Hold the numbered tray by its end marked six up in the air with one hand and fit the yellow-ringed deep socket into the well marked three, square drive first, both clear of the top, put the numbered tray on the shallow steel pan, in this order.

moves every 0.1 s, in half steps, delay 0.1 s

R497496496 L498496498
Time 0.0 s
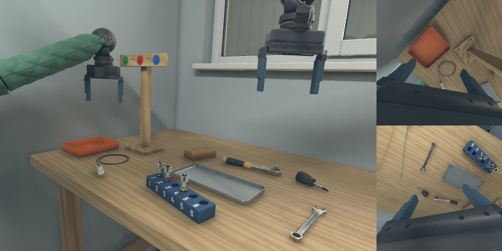C510 R556502386500600500400500504110e603384286 L421521475500600500600500496110e336513393

R498496498500472500500 L499498492500502500500
R498496498500428500500 L497500480500508500500
R497498496500400500500 L497502460500516500500e472492502
R497496496502394500500 L496504442500524500484e443478508
R497496496502392500500 L498506426500532500500e427468512
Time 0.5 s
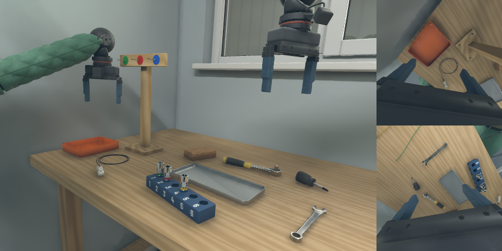C510 R556503386500600500411499454110e603384286 L422522469500600500599500488100e333513393

R496496499500514500500 L498496500500500498500
hold
hold
L498498498
R499496496
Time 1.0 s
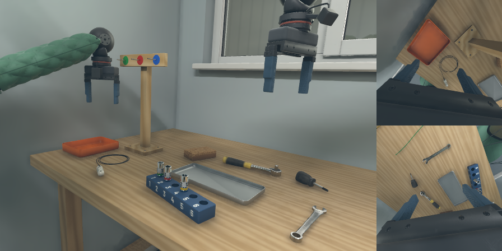C510 R556503386499600500413499450110e603384286 L422522468500600500599500487094e331513392

R498496498500494500500
R496496499500460500500 L505496491500502498500e505492507
R498496498500420500500 L514496482499504496488e501488510
R498496498502400500500 L526494470497508492500e490480516
R496496499502394500500 L537494461496512486476e481470523
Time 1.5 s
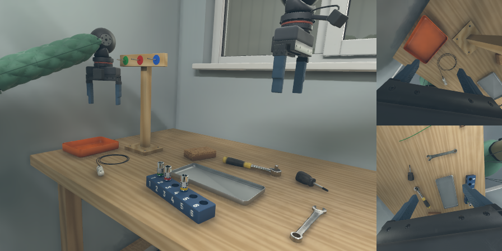C510 R557502385499600500438499422110e603384286 L425523465502600499599498485092e331513392

R494496501500530500500 L496504501500500500500
hold
R496498499
hold
hold
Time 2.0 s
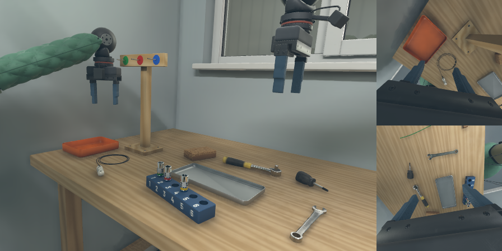C510 R557503386499600500435499424110e603385286 L425523466502600499599498485070e330512393

L498496498e518502502
Le528510496
Le533514493
R501496496 L501496496e529512494
R501496496500500500500
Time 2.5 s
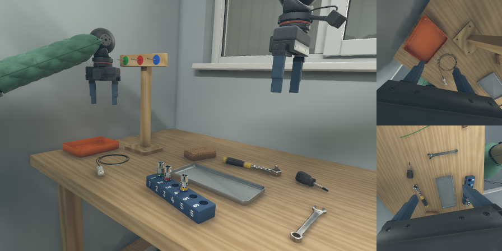C510 R556502386499600500435499424110e603384286 L424523466502600499599498485070e333514391

L499496496
hold
hold
R494500499502496498500 L501498496502500498500e503494508
R494504499504492497500 L509500491501500496500e495490509
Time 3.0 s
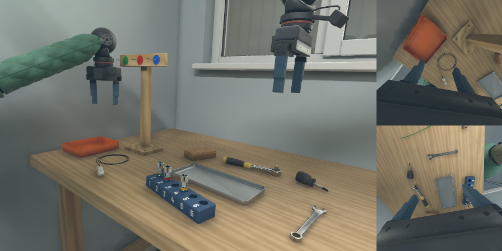C510 R556502386499600500435499424110e603384286 L425523466502600499599498485070e334515390

R492510497508486499500 L518504483503500494500e489488508
R490516497514478496500 L527508474505502489500e481488507
R486524498517472494500 L538510465508504485500e473486508
R484528498517468494500 L545512460508504483500e471484510
R502488498494510501500 L500500498500500498500
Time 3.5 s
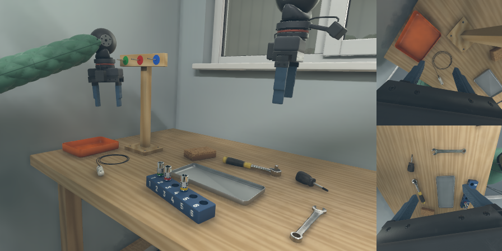C510 R554507386502599510450510414110e603384286 L429524462507600502599494484070e330514391

R508474497
R504482499494512503500 L502498498500500500500
hold
hold
L499496496
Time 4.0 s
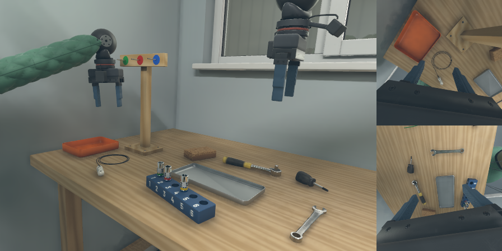C510 R555506386501600506444506417110e603384286 L430524462507600502598493484070e330514391

L511498488500506500500
L539502472500514500500e524494511
L572506448502524500500e534490515
L600508422502536502500e549490518
R499496496 L623510394502548502500e561490518
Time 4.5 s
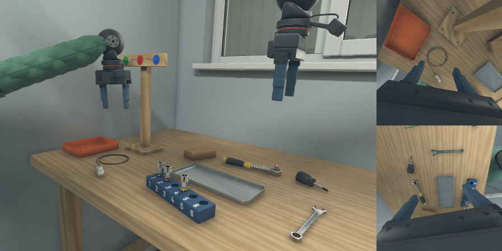C510 R555506386501600506444506417110e603384286 L441526454507600502596494471070e333513392

L628514375502552502500e567488519
L633520352502560502500e573486518
L625524337502562502500e577484518
L607526336501562504500e575482516
R496496499 L587528339501560504500e572484512
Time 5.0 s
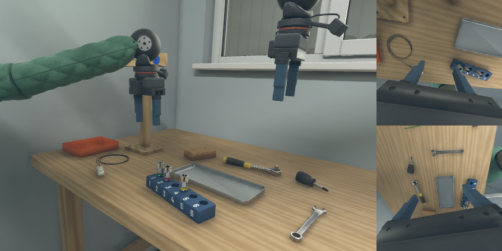C510 R555506386501600506444506417110e603384286 L474531418504600501569498428070e350510396

L568530347499554504500e566484511
L549528360499548504500e560486508
L531522391499538504500e547488506
L517516419498528502500e537490503
L507510451498518500500e524494501
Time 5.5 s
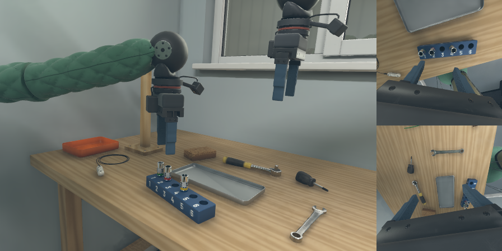C510 R555505386501600506444506417110e603384286 L489539383500600501532501405070e364506399

L501502478
hold
L498498498
hold
hold
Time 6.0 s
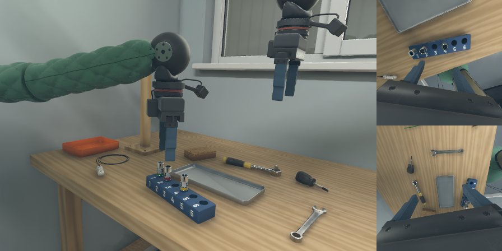C510 R555505386501600506444506417110e603384286 L490540379500600500527500404070e366506399

hold
L498496498
L495494497
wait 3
R495500497502498500500 L500496498500502500500
R494504497504492497500 L500496498500506500500
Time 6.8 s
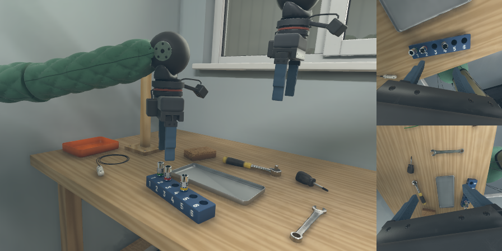C510 R555505386501600506444506417110e603384286 L489540379500600500527500404070e366506399

R492510499508484497500 L502498500500512500500
R490516499512478496500 L504498499502518500491
R486522500515472494500 L506498499502524500500
R484526498519468491500 L506498499500526500482
R482528498519466491500 L508498499500528500500
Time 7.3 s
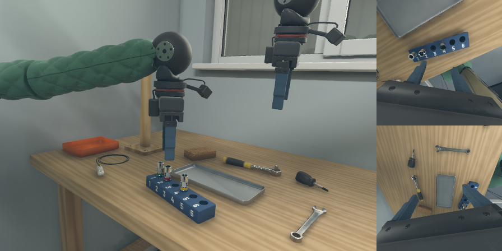C510 R553510386502599514458514410110e603385286 L491540379500600500514500401061e367503401

R481528497517468490500 L508498499500528500491
R481528497517468490500 L508498499500528500500
R481526495517466490500 L508498499500528500500
R481526495516466488500 L508498499500528500500
R481526495516466488500 L506498499500528500500
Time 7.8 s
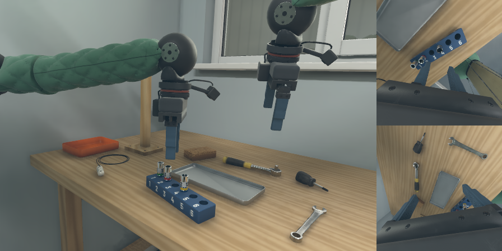C510 R549518386504595531489531406110e604389287 L493540379500600500489500401043e370499404

R481526495516466488500 L506498499500528500500
R479524493516466488500 L506498501500528498500
R479524491514468486500 L508498499500528498500
R479526491514466486500 L508498499500528500500
R479526491514466486500 L508498499502528500500
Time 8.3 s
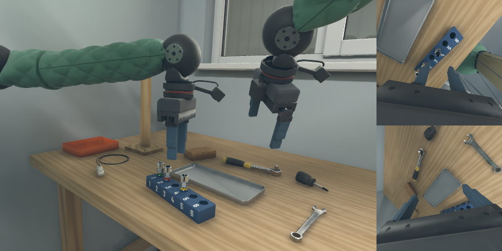C510 R544525385503589545522543413110e606395287 L495541380500600500463500407043e372494406

R480524489514468486500 L508498499500526500500
R478524487514468484500 L508498499500528500500
R478522487514466484493 L506498499500528500500
R478522487514466484500 L506498499500528500500
R478522487514468486484 L506498499500528500500
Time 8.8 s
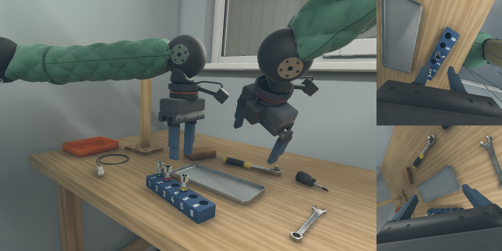C510 R539533383499583556553548431110e607402288 L498541380500600500441500419043e375490409

R476522485514468486500 L506498499500526498500
R477522483512466484491 L506498499500522498500
R477520483512466484500 L504498499502518500500
R477520481514466484491 L502496500502514500500
R475518481514466486500
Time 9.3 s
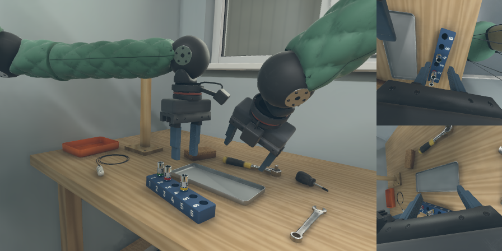C510 R533539380491576564578546456085e608409288 L500541380500600500425500434043e377486410

R475518481514466486500 L500498498
R475516481514466486500
R477516479514466486500
R477516479514468486500
R477516479516468486497
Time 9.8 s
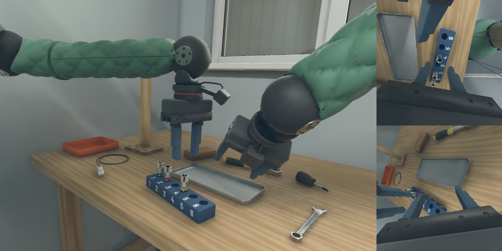C510 R528544375480569569592538489076e608414288 L500541380500600501423501436043e378486410

R475514479516468486497
R477512477516466488500
R477512477516466488500
R477510477518468487500
R474510475518468487500
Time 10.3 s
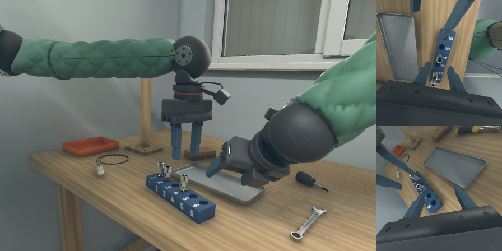C510 R522549370467562571594525522073e608418287 L500541380500600501423501436043e378486410

R476510475519468489500
R477508477519468489500
R477506477519468489500
R479506477519470491500
R483506480517476494500
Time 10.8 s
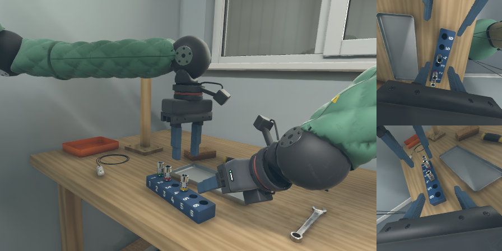C510 R516552364452554569585509551073e608422287 L500541380500600501423501436043e377486410

R486502486511484494500
R491500491506490497500
R493498495
R495498497502498500500
hold
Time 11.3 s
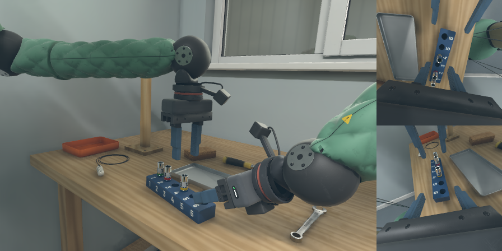C510 R514553361445550567578501563073e608424287 L500541380500600501423501436043e377486410

R498496498
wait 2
R496496499
R496494499
R496494499
hold
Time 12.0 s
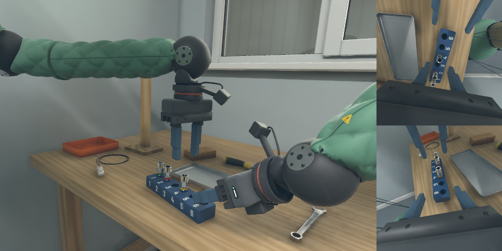C510 R514553361445550567577500563073e608424287 L500541380500600501423501436043e377486410

hold
R489508508 L497512496
R480520517 L497528496
R475528526 L498544498498500500500
R472530528 L498550498
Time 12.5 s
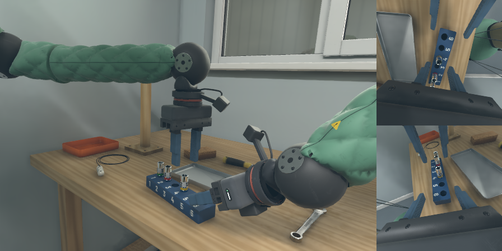C510 R511556364445550567577500563073e608428287 L500546380500600500423500436043e377487410

R470532530 L498552498
R472530530500500498500 L497546496e511512490
R474526528 L498534498e511508492
R475524524500500500460 L498520498502502500460
R482516515500500500460 L498508498500502500460
